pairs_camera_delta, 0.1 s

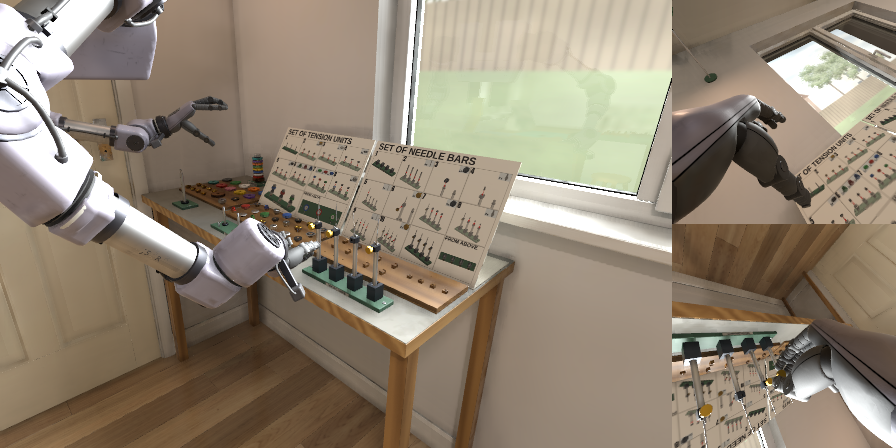R -50 48 738, 63 -24 73, -61 43 67, 8, tips 15 35 124, 21 57 125, 5 57 125, -12 43 56, -28 40 51. L -357 -298 1155, 84 22 49, -41 86 31, 96, tips 15 12 123, 26 -105 124, 5 -106 125, -16 -106 122, -40 -102 103. Base. Camera 434, 1 -94 -35

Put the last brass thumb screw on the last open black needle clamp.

R: position x=-2 y=+1 z=+0 rotation rx=+0.0 ry=+0.1 rz=+0.1 grip=-8 thumb thumb_x=+0 thumb_y=+8 thumb_z=-2 index index_x=+0 index_y=-4 index_z=-1 middle middle_x=+0 middle_y=-5 middle_z=-2 ring ring_x=+0 ring_y=+0 ring_z=+0 little little_x=+0 little_y=+0 little_z=+0 | L: position x=-2 y=+0 z=+0 rotation rx=-0.1 ry=+0.0 rz=+0.2 index index_x=+0 index_y=+0 index_z=+0 middle middle_x=+0 middle_y=+0 middle_z=+0 | base forward=+15 left=-14 turn_left=-2.9
